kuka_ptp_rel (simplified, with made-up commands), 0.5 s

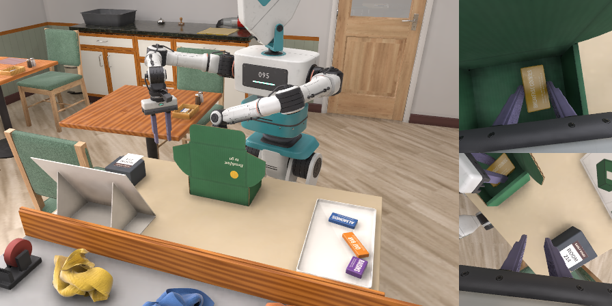R joints 107 52 -102 99 100 -90 -12, 471 -275 181, 0 0 -100, 84 -54 0, 40. L joints 94 -2 -113 92 -102 71 -71, 434 -52 30, 25 5 -97, 20 -98 0, 52. Torso joints 339. Base. Camera 1542 728 845, -75 -48 -45, -54 84 -1

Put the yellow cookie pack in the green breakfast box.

L: PTP_REL {A1 -0.42, A2 -0.31, A3 -0.26, A4 -0.52, A5 -0.12, A6 -0.13, A7 -0.06}
L: GRIP(64.9)
